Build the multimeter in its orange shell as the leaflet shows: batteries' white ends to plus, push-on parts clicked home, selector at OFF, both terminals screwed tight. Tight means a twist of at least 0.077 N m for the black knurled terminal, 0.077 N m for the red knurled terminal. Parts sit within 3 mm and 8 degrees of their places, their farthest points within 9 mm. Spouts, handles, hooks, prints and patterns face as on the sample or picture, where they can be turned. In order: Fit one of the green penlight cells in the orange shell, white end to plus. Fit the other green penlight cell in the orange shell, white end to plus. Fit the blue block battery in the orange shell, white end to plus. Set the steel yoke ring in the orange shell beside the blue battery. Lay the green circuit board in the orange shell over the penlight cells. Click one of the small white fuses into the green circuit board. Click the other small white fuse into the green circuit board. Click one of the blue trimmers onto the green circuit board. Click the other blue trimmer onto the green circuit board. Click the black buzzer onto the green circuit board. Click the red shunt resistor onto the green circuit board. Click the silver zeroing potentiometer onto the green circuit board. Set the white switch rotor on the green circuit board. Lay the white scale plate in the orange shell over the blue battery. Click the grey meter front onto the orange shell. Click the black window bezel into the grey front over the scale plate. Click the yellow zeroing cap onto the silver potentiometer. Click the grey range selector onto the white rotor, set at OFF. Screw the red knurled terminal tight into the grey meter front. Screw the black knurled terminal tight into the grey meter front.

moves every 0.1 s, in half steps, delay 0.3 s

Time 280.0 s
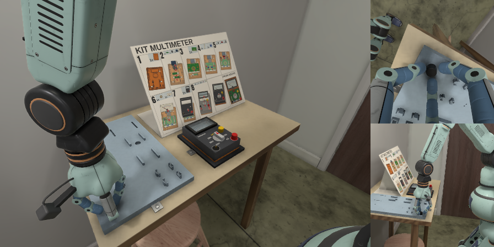C534 R457596315500600500440500580024t500480646i517510646m483510646e499457303

hold
Rt500504500i497498500m504498500
hold
Rt500504500i496498500m504498500
Rt500504500i496498500m504498500
Rt500504500i496498500m504498500
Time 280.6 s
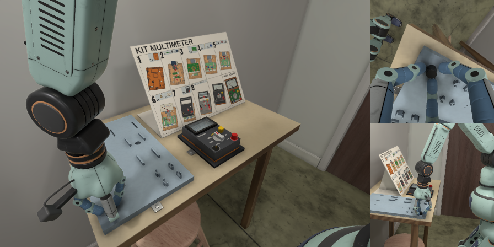C534 R457597315500600500440500580023t500481646i517510646m484509646e498458303

Rt500501500i499500500m501500500
Rt500503498i495497497m505497497
Rt500507496i490494494m510494493
Rt500510495i487492492m514492492
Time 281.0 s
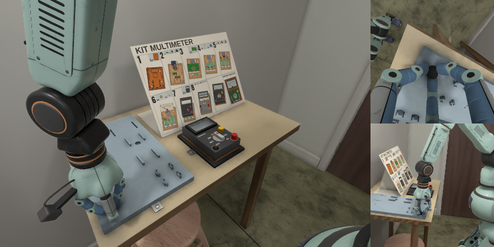C534 R457597315500600500440500580014t500485647i514508647m487508647e498458303

Rm513493493
Rm512493493
Ri488494493
hold
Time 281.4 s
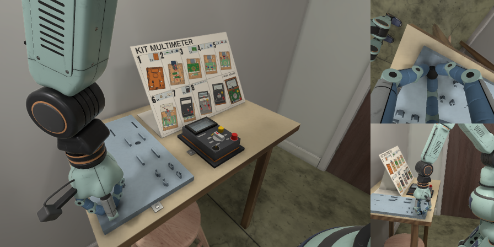C534 R457597315500600500440500580012t500486646i513507646m489507646e498458303

hold
R503488501500494500500
R509478507500482500500
R529474522500460500500
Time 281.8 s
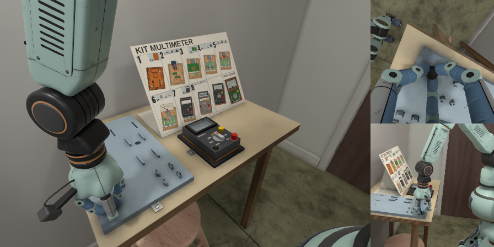C534 R457597315500600500440500580011t500486646i512506645m489507646e498458303

R549478536500440500500i488495494
R560482544500430500500
R566488547499426498500
R566490547499424498500
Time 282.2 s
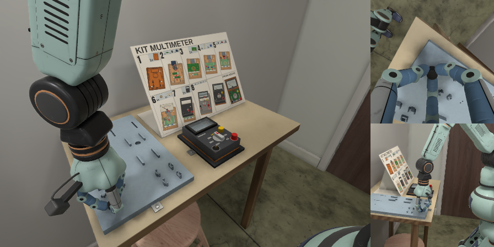C534 R460593317500600500429500570011t500486646i512506645m489507646e502455303

R566492547500424500500
R566490547502424499500
R566490547502424499500
R566490549502422499500
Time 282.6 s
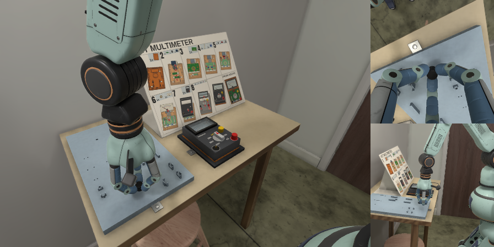C534 R474590326500600499403500523011t500486646i512507645m489507646e511450308

R566492547501424497500
R566490547501424497500
R566490547500424500500
R566490549500422500500
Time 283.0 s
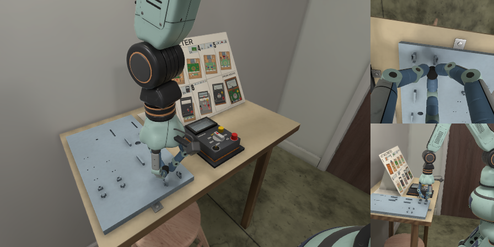C534 R488588337499600500405499467011t500486646i512507645m489507646e519447313

R566492547501424497500
R566492547501422497500
R562494544502426499500t500510495i488495494m511492493
R557498539500434500500
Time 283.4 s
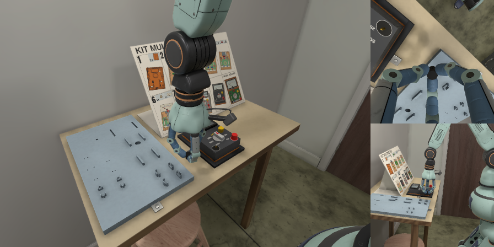C534 R503586347499600499438499422011t500486646i512507645m489507646e528445317

R546504533500448500500
R529508522502464499500
R514510510502478499500
R505508502
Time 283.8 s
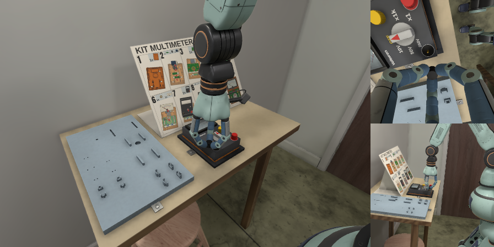C534 R516585356500600500486499401011t500486646i512507645m488506646e535445321

hold
hold
hold
R500500500499498498500
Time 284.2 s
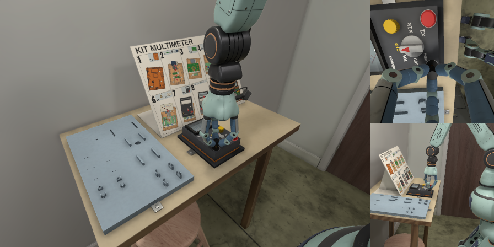C534 R520586359500600500505500400011t500486646i512507645m488506646e536446323

R501504502
R501508502
R501510502
R500510500
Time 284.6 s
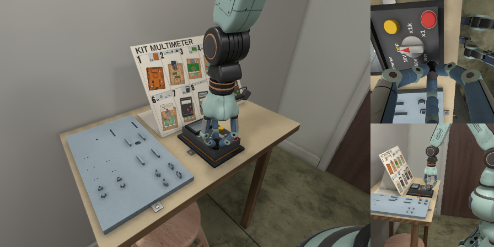C534 R520587359500600500506500400011t500486646i512507645m488506646e536446323

R500512500
R500510500m513493493
hold
hold
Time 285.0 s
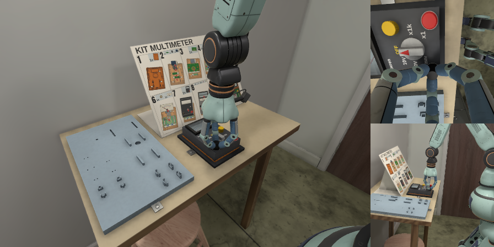C534 R520589359501600500506500400011t500487646i512507645m488506646e535447325

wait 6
R500500500500516500500t500510495i487493493m515491491
R500500500500538500500t500511494i486492492m517491490
R500500500500566500500t500512494i485492492
R500500500500588500500
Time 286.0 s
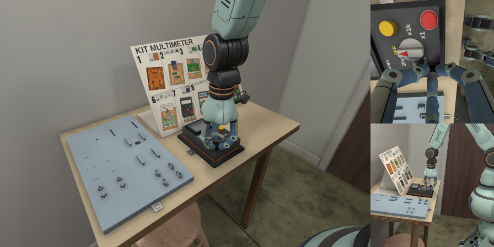C534 R520590359501600500506500400011t500487646i512507645m488507646e535448326

R500500500500600500500m516490490
R500500500502604499500
R500500500502602499500
R500500500500602500500
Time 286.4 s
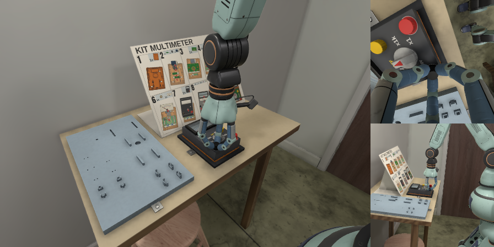C534 R520590359500600500461500408011t500487645i512507646m489507646e535448326

R500500500500602500500
R500500500500604500500
R500500500500602500500
R500500500500602500500
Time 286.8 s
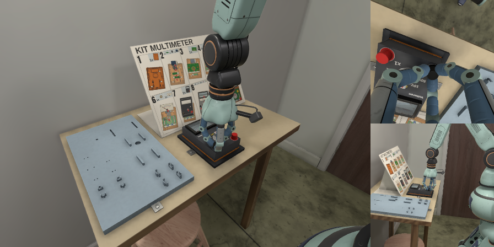C534 R521590359501600500408501461011t500487645i512507646m489507646e535448326

R500500500500604500500
R500500500500604500500
R501500502500602500500
R501500502502602499500i484493491m516490489
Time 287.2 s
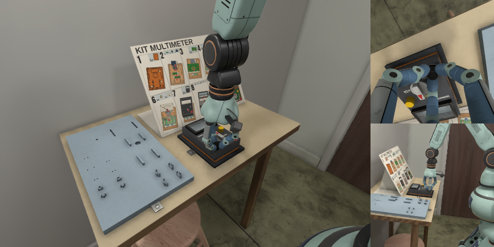C534 R521590359501600500407501536011t500487645i512507646m489507646e535448326

R500500500502604499500
R500500500500602500500
R500500500500602500500
R500500500500602500500
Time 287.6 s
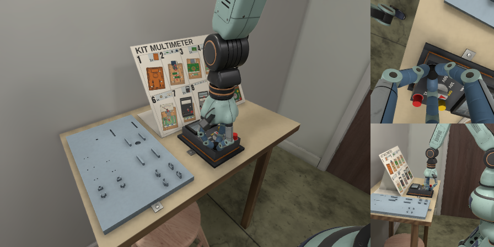C534 R521590359501600500459500591011t500487646i512506646m489507646e535448326

R500500500500604500500
R501500502500604500500
R500500500502602499500
R500500500502602499500
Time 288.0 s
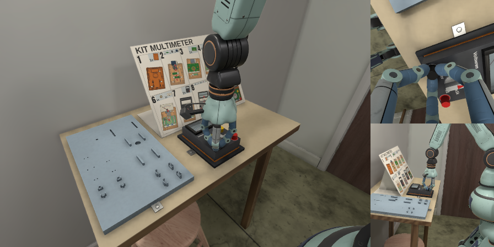C534 R520590359500600500533500594011t500487646i512507646m489507646e535448326

R500500500500602500500
R500500500500602500500
R502500499500602500500
R500500500500604500500i484494492
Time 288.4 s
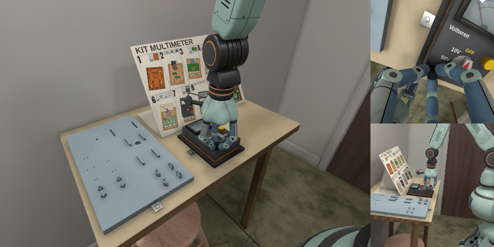C534 R520590359501600500590499544011t500487646i512507645m488507646e535448326

R500500500500604500500
R500498500500598500500
R500498500500578500500
R500500500500552500500
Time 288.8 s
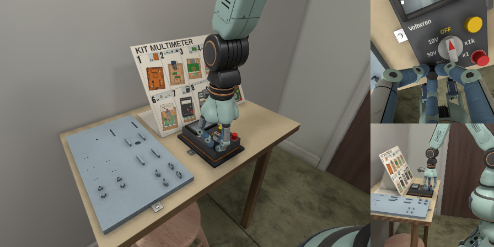C534 R520590359500600500595500469011t500487646i512507645m488507646e535448326

R500500500500526500500
hold
hold
R499498498t500509496i488495494m513493493
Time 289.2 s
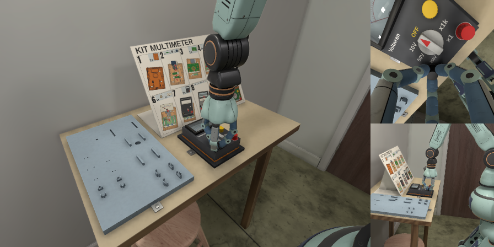C534 R520590359500600500563500422011t500487646i511507646m488507646e535448326

R499496498500498500500t500503499i496498498m505497498
R499496498500488500500t500499500i501500500m499501500
R500498500500474500500t500497500i503502500m498502500
R500500500500442500500t500497499m497502499
R500500500500410500500
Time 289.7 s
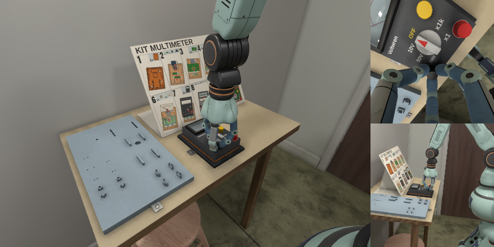C534 R520589359500600500560500420012t500487646i512507646m488507646e535448325

R500500500500398500500i501501500
R500500500500394500500t500499500i502501500m499501500
R500500500500394500500t500498501m499501501
R500500500500394500500i502500501
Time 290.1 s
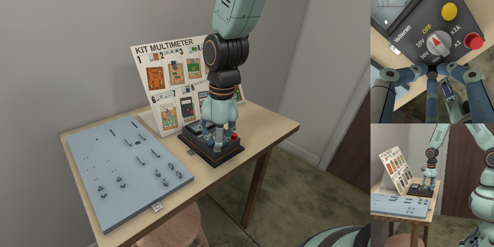C534 R520589359500600500587500451018t500483645i514509646m485509646e535448325

R500500500500394500500
R500500500500396500500
R500500500500392500500t500499500
R500500500500394500500
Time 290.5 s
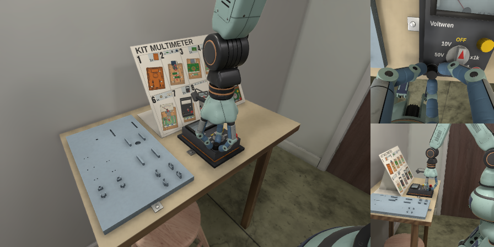C534 R520589359500600500596500529022t500482646i516510646m483510646e535448325

R500500500500394500500
R500500500500394500500
R500500500500394500500
R500500500500394500500
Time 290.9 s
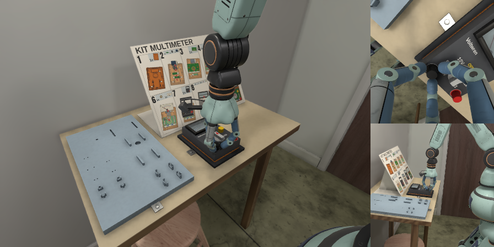C534 R520589359500600500546500589023t500481646i517510647m483510647e535448325

R500500500499394498500
R500500500499392498500
R499500503500392500500
R500500500498396501500
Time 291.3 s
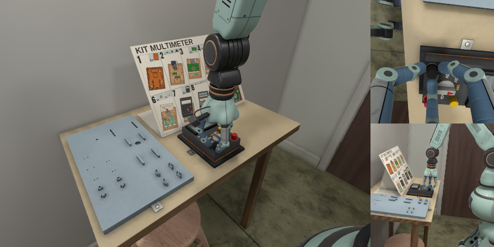C534 R520589359500600500470500595023t500480646i517510647m483510647e535448325

R500500500500396500500
R500500500500392500500
R500500500500394500500
R500500500500392500500
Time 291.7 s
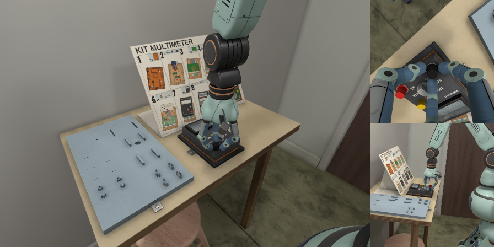C534 R520589359500600500411500545023t500480646i517510647m484510646e535448325

R500500500500392500500
R500500500500392500500
R500500500500394500500
R500500500500394500500
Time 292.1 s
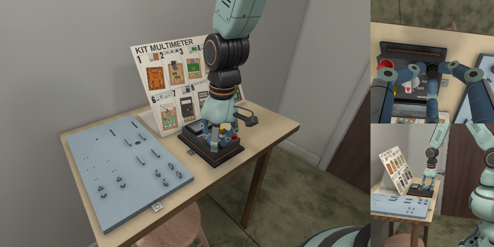C534 R520589359500600500405500467023t500480646i517510647m484510646e535448325

R500500500500396500500
R500500500502396499500
R500500500502418499500
R500500500500450500500
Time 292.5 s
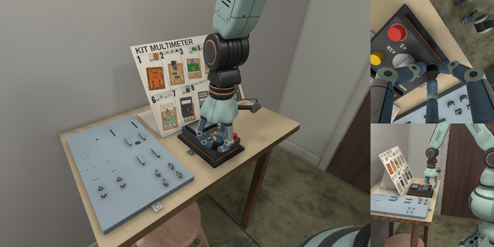C534 R520589359500600500457500410023t500480646i517510647m484510646e535448325

R500500500500474500500
hold
hold
R500500500500506500500t500504500i495497500m504498500
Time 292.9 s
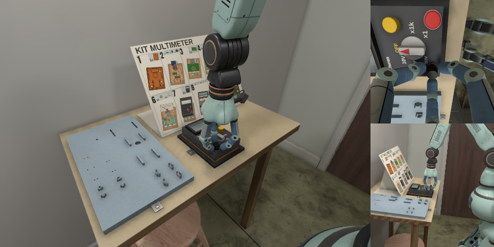C534 R520589359500600500515500401023t500480646i517510647m484510646e535448325

R500500500500514500500
R500500500500530500500t500504501m504497500
R500500500500550500500t500501500i498499499m501499499
R500500500500574500500t500504498i493497496m506497497
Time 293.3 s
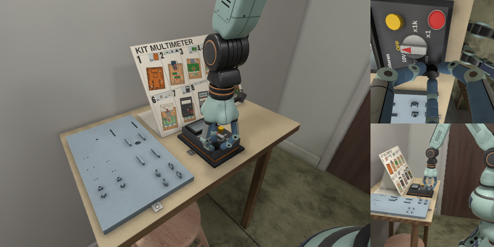C534 R520589359500600500518500402022t500481646i516509647m484509647e535448325

R500500500500592500500t500507496i489494494m510494494
R500500500500600500500t500511494i485492491m514491491
R500498500500602500500t500511494i484491490m515491490
R500498500500604500500t500511494i483491490m516490490
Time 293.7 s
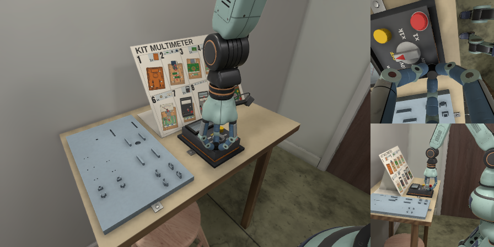C534 R520589359500600500481500402014t500485646i513507647m487508646e535448325

R500498500500606500500
R500498500500604500500i484493491
R500498500500604500500
R500498500500604500500
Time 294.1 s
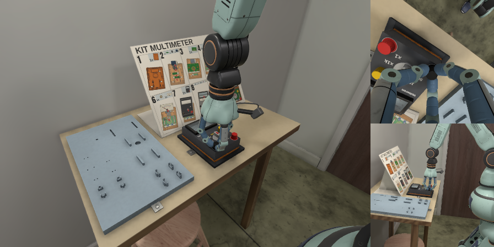C534 R520589359500600500418500442011t500486645i511505646m488507645e535448325

R500500500500604500500
R500500500500604500500
R500498500500604500500
R500498500500604500500
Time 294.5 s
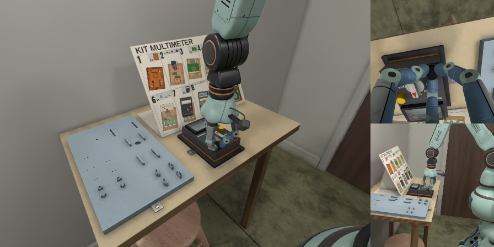C534 R520589359501600500401501516011t500486645i511505646m488507645e535448325

R500498500500602500500
R500498500500604500500
R502498499502602499500
R502500499502606499500
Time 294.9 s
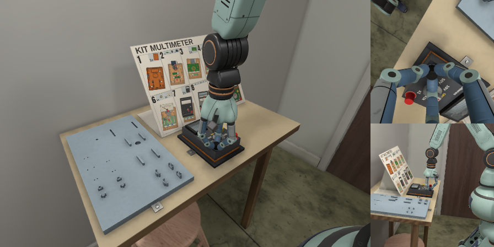C534 R520589359501600500440501580011t500486645i511505646m488507645e535448325

R499500498501604502500
R500498500501604502500
R500498500500602500500
R500498500500604500500
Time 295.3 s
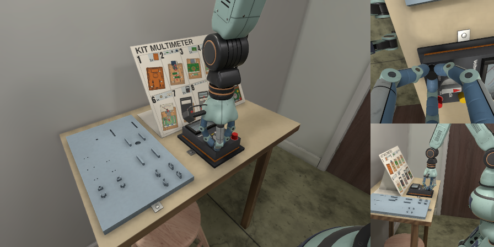C534 R520589359501600500513500599011t500486645i511505646m488507645e535448325

R500498500500602500500
R500498500500604500500
R500498500500604500500i483494491m515490491
R500498500500604500500
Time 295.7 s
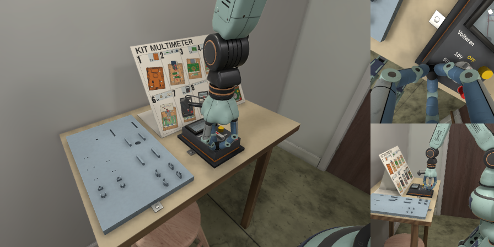C534 R520589359500600500579500561011t500486645i511505646m488507645e535448325

R500498500500602500500
R500500500500604500500
R500500500500600500500
R500498500500578500500
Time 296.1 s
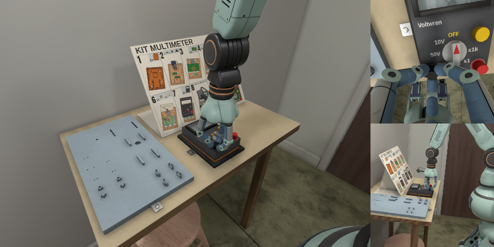C534 R520589359500600500599500488011t500486645i511506646m488507646e535448325

R500498500500548500500
R500498500500524500500
hold
R500500500499502498500
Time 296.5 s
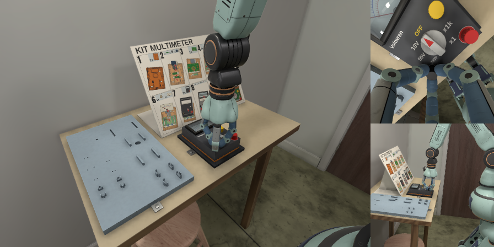C534 R520589359500600500568500427011t500486645i511506646m488507646e535448325

hold
R499498498500500500500t500508496i487494492m514491491
Rt500506497i490495494m512493493
R500498500
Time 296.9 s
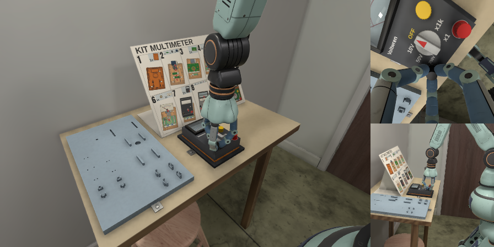C534 R520589359500600500560500420011t500486645i510506646m487507646e535448325

Ri489496494m511494494
hold
Rt500504498i494498497m506497497
R500500500t500499500i500499500m500499500
R500500500500494500500t500498500i502501500m498501500
R500500500500484500500t500497500i502501500m498501500
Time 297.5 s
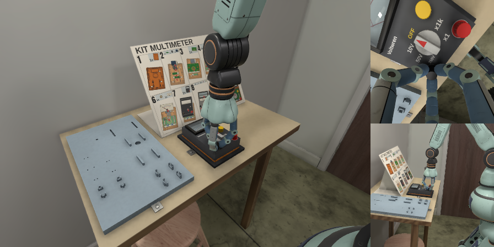C534 R520589359500600500560500420011t500486645i511506646m488507646e535448325

R500500500500458500500
R500500500500424500500t500499500
R500500500500402500500t500501500
R500500500500396500500t500501500i503502500m499501500
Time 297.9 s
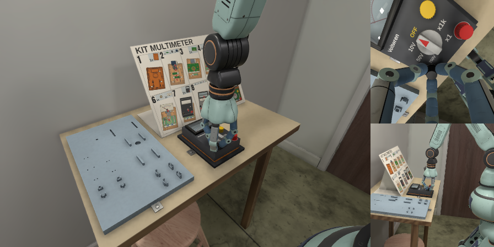C534 R520589359500600500567500426017t500483645i513507646m485508646e535448325

R499500498500392500500t500499500
R499500498500394500500t500498501m498501500
R500500500500392500500
R501500502500394500500
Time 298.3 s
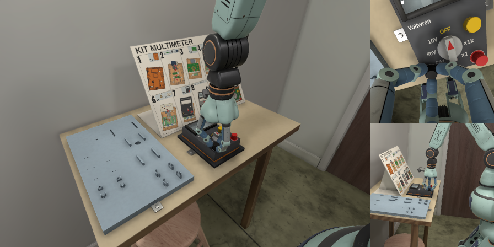C534 R520589359501600500599499489018t500483645i514508646m485508646e535448325

R500500500500394500500m500501500
R500500500500394500500t500499500i501501500
R500500500498392501500
R500500500498394501500
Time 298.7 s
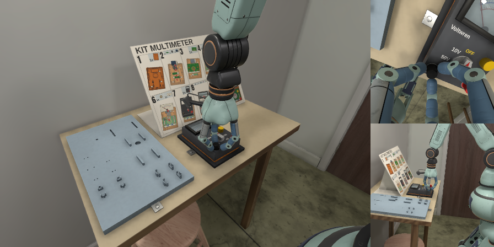C534 R520589359501600500578499563022t500481646i516509646m483509646e535448325

R500500500500394500500
R500500500500392500500
R500498500500394500500
R500500500500394500500
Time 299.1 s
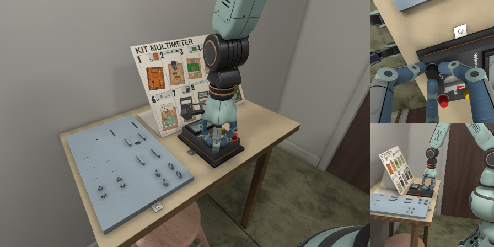C534 R520590359500600500509500600023t500480646i517510646m484510646e535448325

R500500500500394500500
R498500501500394500500m499501501
R499500503500394500500
R500500500500392500500
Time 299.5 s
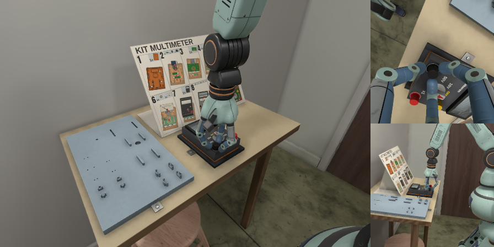C534 R520589359500600500435500576023t500480646i517510646m484509646e535448325

R502500499500392500500
R500500500500394500500
R500500500500394500500
R500500500500394500500
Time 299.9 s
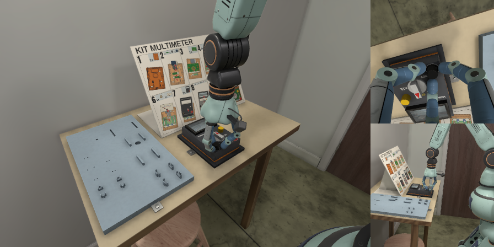C534 R520589359500600500400500506024t500480646i517510646m483510647e535448325

R500500500500392500500
R500500500502392499500
R500500500502394499500
R500500500500394500500
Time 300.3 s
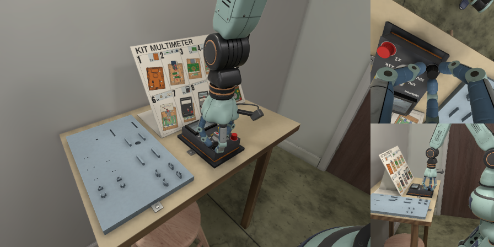C534 R520589359500600500426500433024t500480646i517510646m483510647e535448325

R500500500500408500500
R500500500500436500500
R500500500500462500500
R500500500500484500500
